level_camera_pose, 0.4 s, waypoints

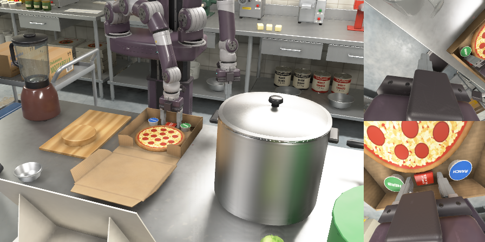R -39 802 1579, -1 100 1, -93 -1 37, 64. L 202 682 1585, 2 98 -19, -99 0 -11, 0. Base. Camera 1681, 0 45 89, 100 -1 0
R490700645499600501407499537064 L550670646502598481401500489000 B500500500

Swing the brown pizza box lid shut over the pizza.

R490693645499600501407499537064 L551670646
